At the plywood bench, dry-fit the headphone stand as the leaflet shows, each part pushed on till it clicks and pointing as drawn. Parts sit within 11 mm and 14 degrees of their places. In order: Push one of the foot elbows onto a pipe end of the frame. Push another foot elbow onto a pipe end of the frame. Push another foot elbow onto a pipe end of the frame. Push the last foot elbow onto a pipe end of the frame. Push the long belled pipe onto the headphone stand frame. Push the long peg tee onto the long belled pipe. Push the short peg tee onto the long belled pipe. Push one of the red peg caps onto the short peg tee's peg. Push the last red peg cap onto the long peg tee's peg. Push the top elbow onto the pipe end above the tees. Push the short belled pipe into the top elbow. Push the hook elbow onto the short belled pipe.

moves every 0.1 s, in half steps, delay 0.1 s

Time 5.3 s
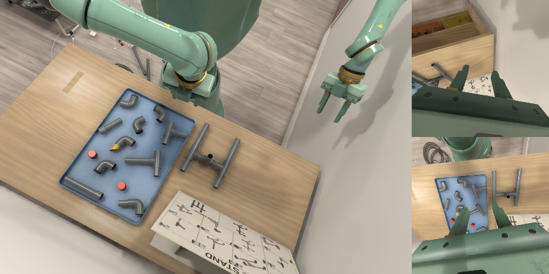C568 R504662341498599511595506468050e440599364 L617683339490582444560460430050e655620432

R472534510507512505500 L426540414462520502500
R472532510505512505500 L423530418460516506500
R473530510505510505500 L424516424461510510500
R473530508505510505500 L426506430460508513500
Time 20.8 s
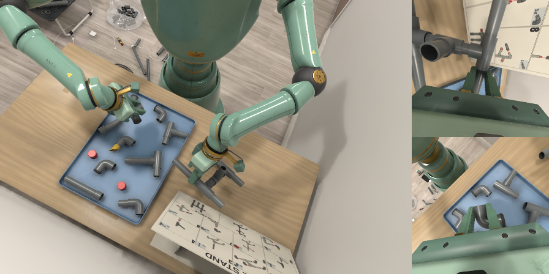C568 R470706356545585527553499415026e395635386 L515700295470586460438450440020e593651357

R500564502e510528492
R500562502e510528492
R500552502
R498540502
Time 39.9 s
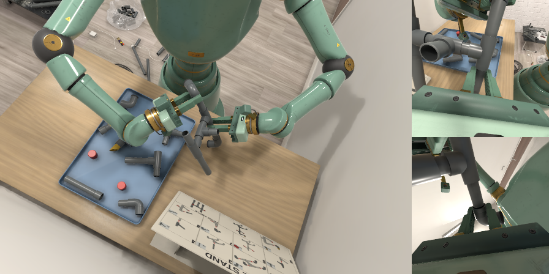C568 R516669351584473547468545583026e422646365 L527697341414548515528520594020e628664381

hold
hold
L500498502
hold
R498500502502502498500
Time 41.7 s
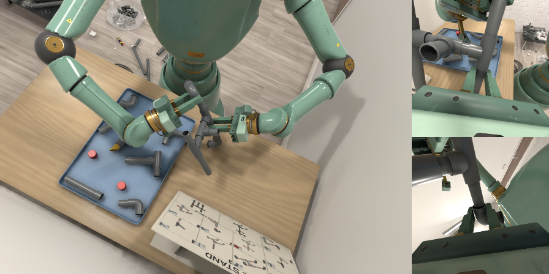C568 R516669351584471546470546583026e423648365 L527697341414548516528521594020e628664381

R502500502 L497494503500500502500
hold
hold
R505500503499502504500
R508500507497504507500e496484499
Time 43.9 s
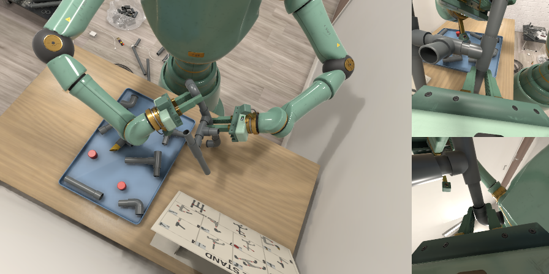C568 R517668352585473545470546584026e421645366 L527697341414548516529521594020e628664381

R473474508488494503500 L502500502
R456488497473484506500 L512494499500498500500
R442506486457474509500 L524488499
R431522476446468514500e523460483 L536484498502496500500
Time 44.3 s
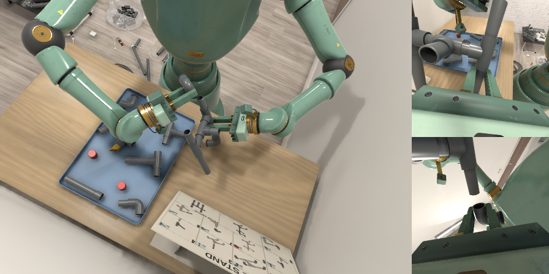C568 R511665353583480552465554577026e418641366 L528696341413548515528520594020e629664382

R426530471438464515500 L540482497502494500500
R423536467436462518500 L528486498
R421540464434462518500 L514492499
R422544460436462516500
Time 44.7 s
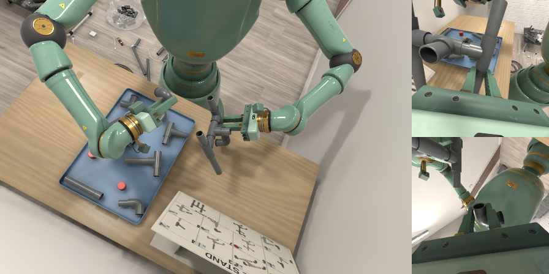C568 R495671346568516572443574537026e423633363 L535693340413548513525519595020e633661385

R423546457436462516500
R425548455434462518500e517456494 L500498502500500500500
R424550451434464518500
R423552447434462518500
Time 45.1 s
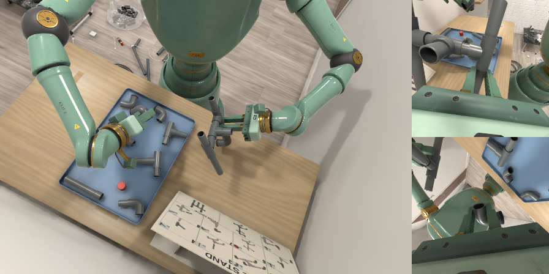C568 R476682336541561567431569479026e427623362 L536693340413548514525519595020e633661385

R425554445434462518500
R428554442434464516500
R430556439434464516500
R432554439434464516500
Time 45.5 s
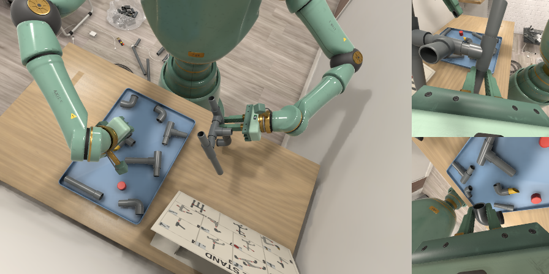C568 R461694324517591539436540434026e421619365 L536693340413548514525519595020e633661385

R435552438436466516500
R453542451450474513500
R466534466463480510500
R484530483480488504500
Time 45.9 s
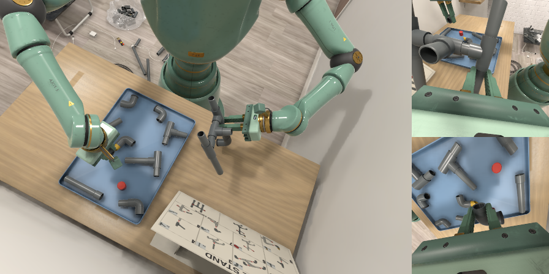C568 R449704312501600502451502413026e414620369 L536693340413548514525519595020e633661385

R495534495
R500550498498500500500
R500564500
R500562500
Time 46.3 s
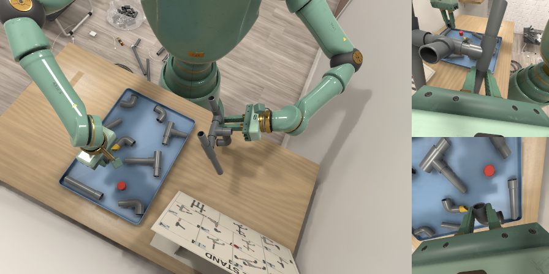C568 R447714311500600496454497411026e415626368 L536693340413548513525519595020e633661385

R500554500
R500544500
R500534502
R500522502
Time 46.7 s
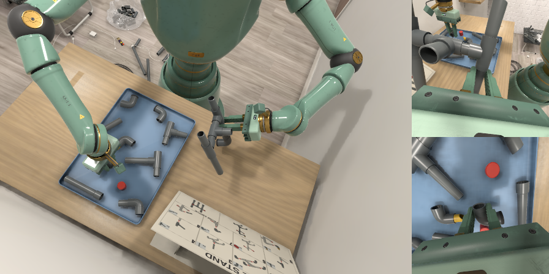C568 R447725311500600496454497411026e417633367 L536693340413548514525519595020e633661385

R498514500500500500525
hold
R500502502
hold
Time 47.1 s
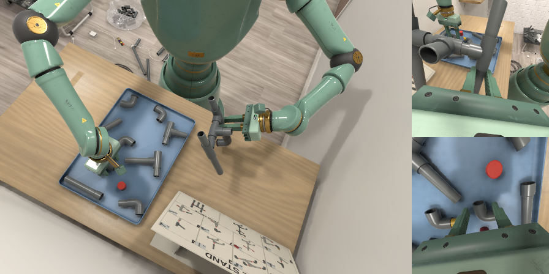C568 R447727310500600496454497411051e417634366 L536693340413548514525519595020e633661385

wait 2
R500496502
R500486502
R498474502
R498458500
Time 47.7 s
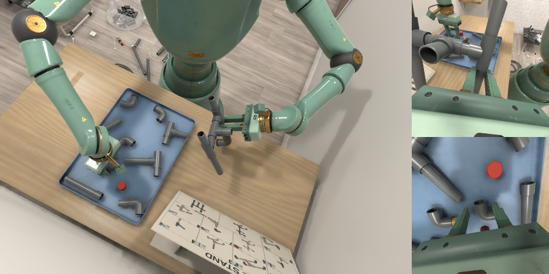C568 R447726311500600496454497411051e417634366 L536693340413548514525519595020e633661385

R500448500e495462503
R502458502
R502476502
R498490502500500500500
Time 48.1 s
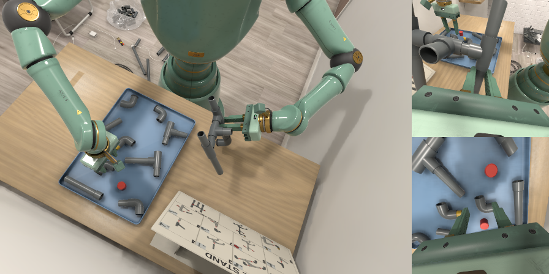C568 R447717311500600496454497411051e415627367 L536693340413548514525519595020e633661385

R498496500
hold
hold
R502508500500498500500
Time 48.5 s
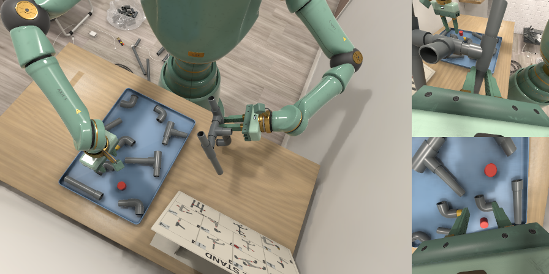C568 R447717311500600496454497411051e415626368 L536693340413548514525519595020e633661385

R502520500502498500500
R502538500502496502500
R502552500502496502500
R500552500
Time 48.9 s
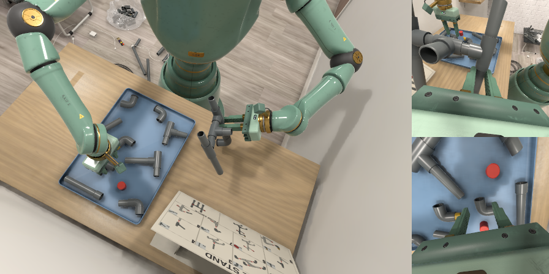C568 R447723310500600498456498410051e417629366 L536693340413548513525519595020e633661385

R500542500
R500526500
R500512500
R500504500
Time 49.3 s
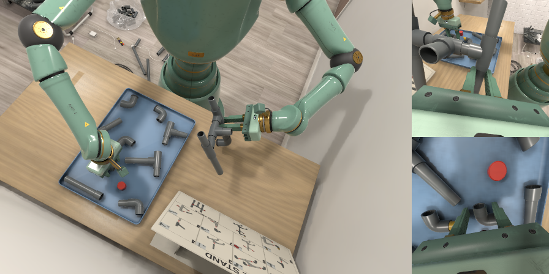C568 R447731310500600498456498410051e420636365 L536693340413548514525519595020e633661385

hold
hold
R500498502500500500460
R500498502500500500460
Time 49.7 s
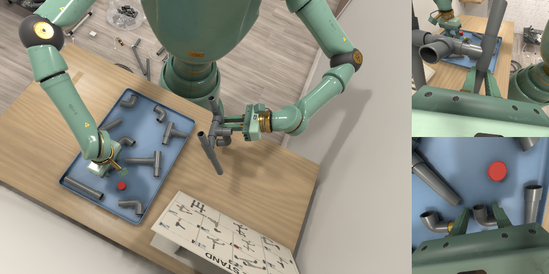C568 R447731310500600498456498410051e420636365 L536693340413548514525519595020e633661385

R500498502500500500460
R500500500500500500490
R500500500500500500490
R500498502500500500490
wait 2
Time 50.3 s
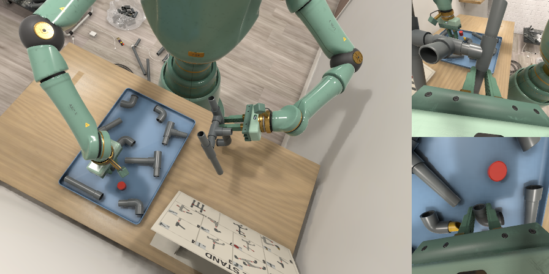C568 R447731310500600498456498410025e420636365 L536693340413548514525519595020e633661385

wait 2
R500488500 L501494494
R500472500 L501488485498498500500
R500448500 L503484475498496500500
R500430502 L502484471498494500500
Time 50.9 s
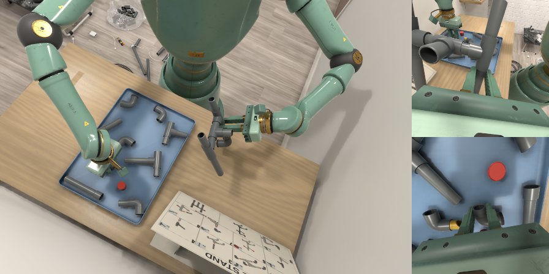C568 R447728310500600498456498410025e419635365 L536692339413548513525519595020e633660384

R512424510510504498500 L500488480496494501500
R529430522522512497500 L498496492496492501500
R554430540540522494500 L495506507496492501500
R575426553556530492500 L492514520496494499500
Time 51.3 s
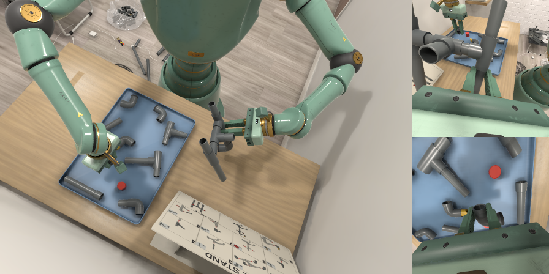C568 R450714312501600505453505412025e418626366 L536690334413548508520520596020e632660383

R587424561563534490500 L489522535496494499500
R591424562565536490500 L488524541498494500500
R589424563567536490500 L492518537
R589424563569536489500 L495512526
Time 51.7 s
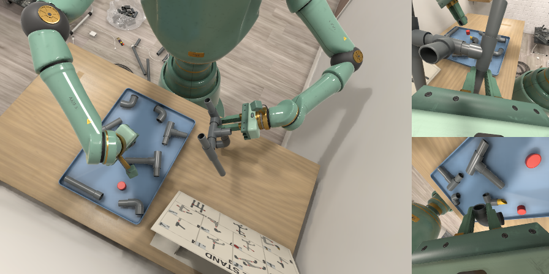C568 R469696326516586548434545440025e433624360 L533695341413549503515522596020e635662389

R587428561567536490500 L497506513498500500500
R586430559567536490500
R584432558567536488500
R582434556569538487500e488528503
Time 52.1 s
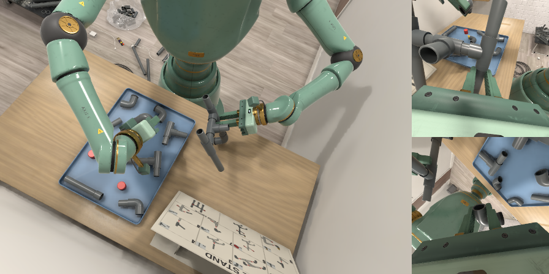C568 R486683336535558573428567481025e437627358 L533697344413549502515523596020e636662389

R577436553567538490500
R576438551567538490500
R574440548569538489500
R571446544567538490500
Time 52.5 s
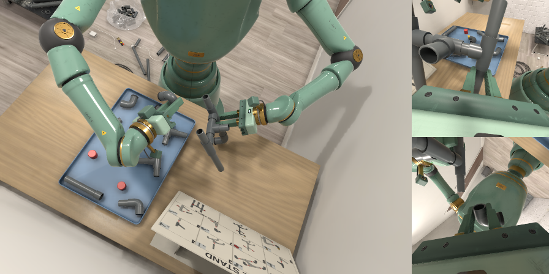C568 R505668349562512578438567539025e430634360 L533697344413549502515523596020e636662389

R562464534558532492500e467526515
R552484522546526494500e483526508
R541508508528516496500e499528504
R526522498514508499500e514528499
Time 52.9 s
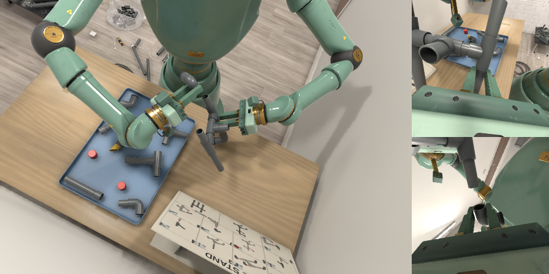C568 R516662355575483564451551571025e426638362 L533697344413549502515523596020e636662389

R516520497504504499500e514516497
R508512500
hold
R500500500
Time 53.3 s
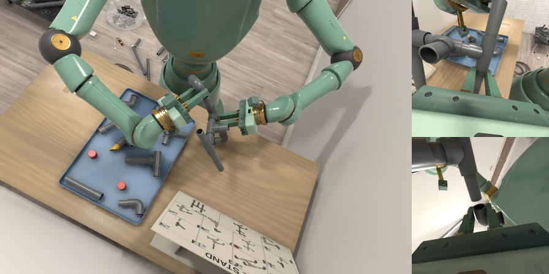C568 R520666354577478559455547576025e429642362 L533697344413549502515523596020e636662389

hold
hold
R506506499
R512512497500502502500
R512514497
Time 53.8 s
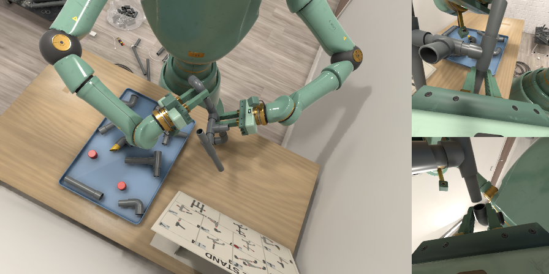C568 R520666354577479559455547576025e429643361 L533697344413549502515523596020e636662389

R507512496
R505512497
R505510497
R504508499
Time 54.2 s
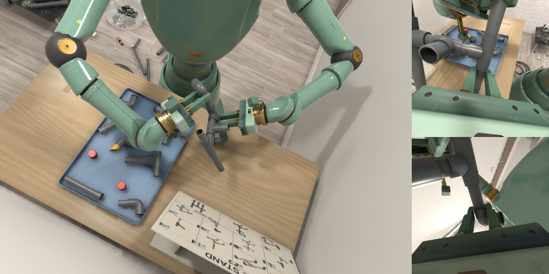C568 R522669353578479559455547576025e431645361 L533697344413549502515522596020e636662389

hold
hold
hold
R502504500
R506508499
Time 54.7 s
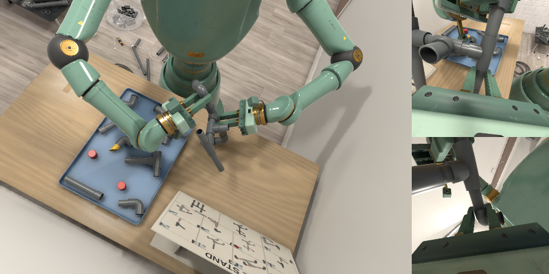C568 R523670353578479559455547576025e432645361 L533697344413549502515522596020e636662389

R506510499
R503508497500498498518
R502506500
R502502500500500500500
